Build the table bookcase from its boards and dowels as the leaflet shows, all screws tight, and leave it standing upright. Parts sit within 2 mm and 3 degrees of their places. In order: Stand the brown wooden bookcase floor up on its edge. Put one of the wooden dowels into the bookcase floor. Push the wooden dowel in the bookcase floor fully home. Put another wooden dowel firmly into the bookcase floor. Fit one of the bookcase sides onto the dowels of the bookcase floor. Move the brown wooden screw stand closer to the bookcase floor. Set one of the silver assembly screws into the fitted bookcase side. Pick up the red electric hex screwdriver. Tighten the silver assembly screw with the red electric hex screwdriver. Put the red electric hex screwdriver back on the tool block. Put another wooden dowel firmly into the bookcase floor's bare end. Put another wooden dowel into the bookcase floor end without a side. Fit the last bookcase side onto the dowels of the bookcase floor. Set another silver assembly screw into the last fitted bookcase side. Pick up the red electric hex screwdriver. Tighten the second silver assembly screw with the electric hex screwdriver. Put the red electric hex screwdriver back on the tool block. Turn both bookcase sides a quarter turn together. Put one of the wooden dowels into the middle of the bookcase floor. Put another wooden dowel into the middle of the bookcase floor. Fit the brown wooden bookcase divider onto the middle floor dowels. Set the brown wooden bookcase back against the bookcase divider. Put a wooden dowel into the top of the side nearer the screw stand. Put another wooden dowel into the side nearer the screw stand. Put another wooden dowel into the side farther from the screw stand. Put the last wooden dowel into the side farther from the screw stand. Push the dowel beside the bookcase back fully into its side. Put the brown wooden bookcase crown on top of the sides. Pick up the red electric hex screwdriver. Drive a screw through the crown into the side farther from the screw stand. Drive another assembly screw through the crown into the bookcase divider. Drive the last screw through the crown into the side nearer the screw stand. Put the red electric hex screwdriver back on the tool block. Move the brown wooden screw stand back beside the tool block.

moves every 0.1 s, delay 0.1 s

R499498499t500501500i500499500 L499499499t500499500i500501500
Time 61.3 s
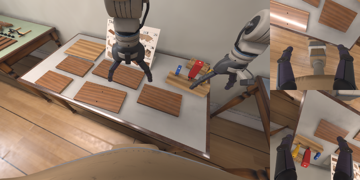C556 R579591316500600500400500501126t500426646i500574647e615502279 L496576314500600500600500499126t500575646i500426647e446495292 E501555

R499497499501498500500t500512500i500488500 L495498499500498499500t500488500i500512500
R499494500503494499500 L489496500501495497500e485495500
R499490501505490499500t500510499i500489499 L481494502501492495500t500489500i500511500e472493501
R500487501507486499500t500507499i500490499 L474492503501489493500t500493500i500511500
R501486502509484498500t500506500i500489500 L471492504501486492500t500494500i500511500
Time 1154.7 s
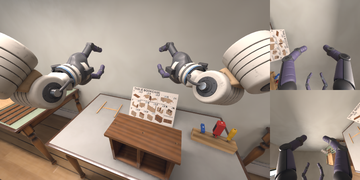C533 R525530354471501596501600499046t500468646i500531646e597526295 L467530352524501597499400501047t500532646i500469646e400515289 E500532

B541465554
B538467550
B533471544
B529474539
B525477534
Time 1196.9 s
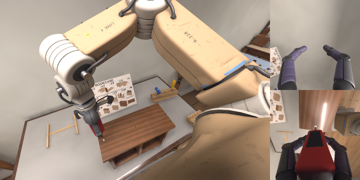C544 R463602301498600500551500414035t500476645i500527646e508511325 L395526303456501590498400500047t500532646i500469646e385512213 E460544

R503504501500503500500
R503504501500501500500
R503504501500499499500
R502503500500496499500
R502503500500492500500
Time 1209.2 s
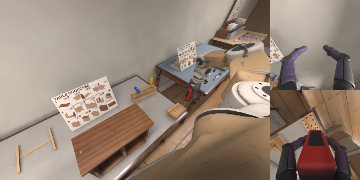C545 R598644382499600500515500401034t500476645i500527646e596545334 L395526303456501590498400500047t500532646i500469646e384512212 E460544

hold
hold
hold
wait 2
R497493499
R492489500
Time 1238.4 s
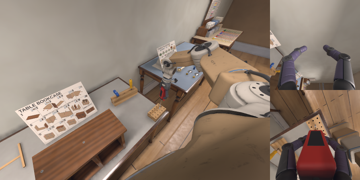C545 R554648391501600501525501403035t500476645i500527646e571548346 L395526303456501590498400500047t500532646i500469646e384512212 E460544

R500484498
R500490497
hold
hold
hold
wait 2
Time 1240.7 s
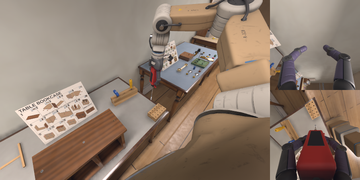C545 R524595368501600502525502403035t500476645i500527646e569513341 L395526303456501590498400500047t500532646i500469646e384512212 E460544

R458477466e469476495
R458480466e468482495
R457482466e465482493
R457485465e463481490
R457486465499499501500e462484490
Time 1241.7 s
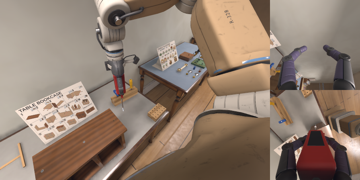C545 R480582335501600501526501403035t500476645i500527646e533498332 L395526303456501590498400500047t500532646i500469646e385511212 E460544

R474497479e473501489
R483503484e480504493
R490508490
R496509495
R500508498
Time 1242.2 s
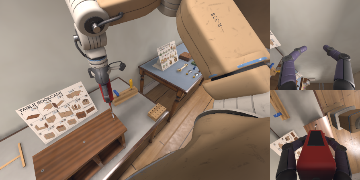C545 R471585328501600501525501403035t500476645i500527646e524500329 L396526303456501590498400500047t500532646i500469646e385511212 E460544

hold
hold
R501498499
hold
hold
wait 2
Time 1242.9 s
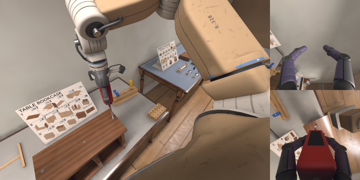C545 R471586328500600501526501403035t500476645i500527646e524501329 L396526303456501590498400500047t500532646i500469646e385511212 E460544

hold
R502498499
R503499499
R503499500
hold
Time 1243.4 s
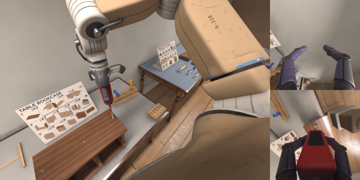C545 R471586328500600501526501403035t500476645i500527646e524501330 L396526303456501590498400500047t500532646i500469646e385511212 E460544

hold
hold
R502500497499501500500
R503503496
R503503497
R502501499
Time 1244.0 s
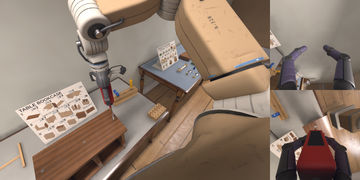C545 R472588327501600500525500403035t500476645i500527646e525502330 L396526303456501590498400500047t500532646i500469646e385511212 E460544

R501500499
hold
hold
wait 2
R501499499
R501500499
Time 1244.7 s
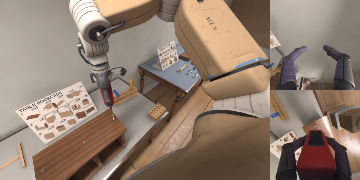C545 R472589327500600500525500403035t500476645i500527646e524502331 L396526303456501590498400500047t500532646i500469646e385511212 E460544

R501501499
R502502499
R502502499
R501502499501500500500
R501502499
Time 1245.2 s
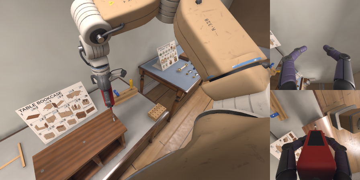C545 R472591328501600501525500403035t500476645i500527646e524503331 L396526303456501590498400500047t500532646i500469646e385511212 E460544

R501502498
R501501499
R501501499
R501502499
R502502499
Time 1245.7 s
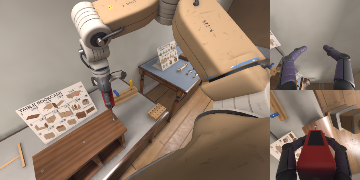C545 R472593327501600501525501403035t500476645i500527646e523504331 L396526303456501590498400500047t500532646i500469646e385511212 E460544

R502501499
R501500499
hold
hold
hold
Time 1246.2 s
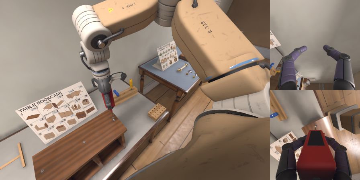C545 R472594328501600501525501403035t500476645i500527646e523505332 L396526303456501590498400500047t500532646i500469646e385511212 E460544

R502499499
R502502499
R501505499
R501506499
hold
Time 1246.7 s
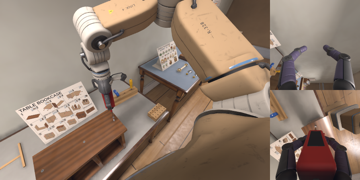C544 R471595328500600501525501403034t500476645i500527646e523506333 L396526303456501590498400500047t500532646i500469646e385511213 E460544

hold
hold
R503504500
R503504500
hold
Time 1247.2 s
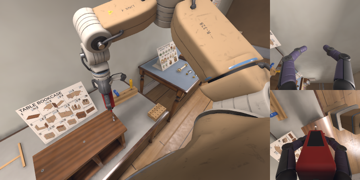C544 R471595328500600501525501403035t500476645i500527646e523506333 L395526303456501590498400500047t500532646i500469646e385512213 E460544

R502504499
R502504499
R502504500
R503504500
hold
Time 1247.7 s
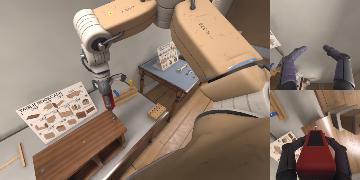C544 R471596328500600501526501403035t500476645i500527646e522506333 L395526303456501590498400500047t500532646i500469646e385512213 E460544

R502504500
R502504500
hold
R502504500
R502504500
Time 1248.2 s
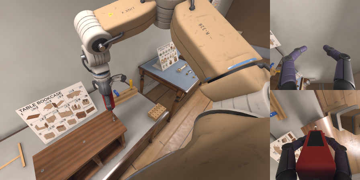C544 R471596328500600501526501403035t500476645i500527646e522507333 L395526303456501590498400500047t500532646i500469646e385512213 E460544

R502504500
R503505500
hold
hold
R502504500
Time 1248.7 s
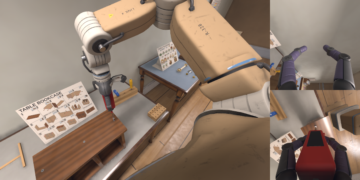C544 R471597328500600501526501404035t500476645i500527646e522507333 L395526303456501590498400500047t500532646i500469646e385512213 E460544

R502504500
R502505500
hold
hold
hold
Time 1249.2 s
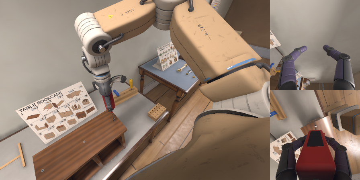C544 R471598328500600501527501404035t500476645i500527646e522507333 L395526303456501590498400500047t500532646i500469646e385512213 E460544

hold
hold
hold
R503503499
R503504499
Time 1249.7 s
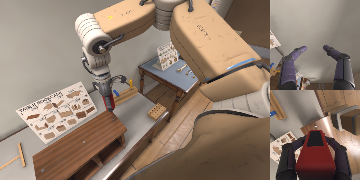C545 R471598328500600501527501404035t500476645i500527646e522508333 L395526303456501590498400500047t500532646i500469646e385512213 E460544

hold
R502504500
hold
R503504500
R503504500
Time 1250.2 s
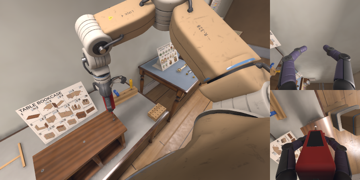C544 R471598328500600501527501404035t500476645i500527646e522508333 L395526303456501590498400500047t500532646i500469646e385512213 E460544

R502505500
hold
hold
R503504500
R503504500
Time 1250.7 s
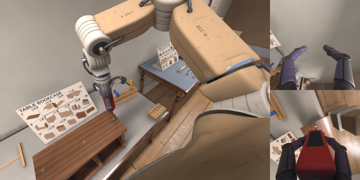C544 R471599328500600501527501404035t500476645i500527646e522508333 L395526303456501590498400500047t500532646i500469646e385512213 E460544

R503505500
hold
hold
hold
R502505500
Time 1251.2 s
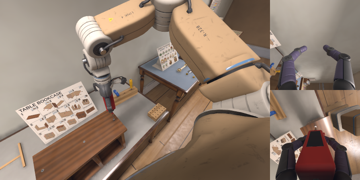C544 R471599328500600501527501404035t500476645i500527646e522508334 L395526303456501590498400500047t500532646i500469646e385512213 E460544

hold
hold
R503505500
hold
hold
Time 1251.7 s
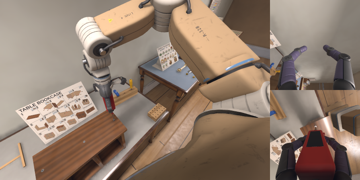C544 R471600328500600501528501404035t500476645i500527646e522509334 L395526303456501590498400500047t500532646i500469646e385512213 E460544

hold
R503505500
hold
hold
hold
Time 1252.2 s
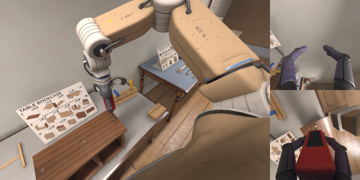C544 R471600328500600501528501404035t500476645i500527646e522509334 L395526303456501590498400500047t500532646i500469646e385512213 E460544

R503505500
hold
hold
R503505500
hold
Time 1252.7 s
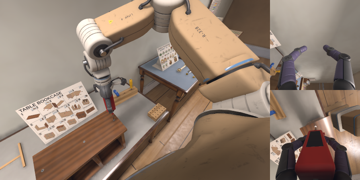C544 R471601328500600501528501404035t500476645i500527646e521509334 L395526303456501590498400500047t500532646i500469646e385512213 E460544

hold
R503505500
hold
hold
hold
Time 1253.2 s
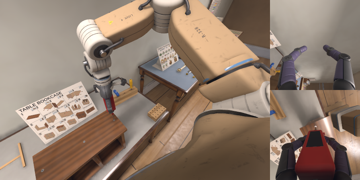C544 R471601328500600501528501404035t500476645i500527646e521509334 L395526303456501590498400500047t500532646i500469646e385512213 E460544

hold
hold
hold
R503503500
R503504500
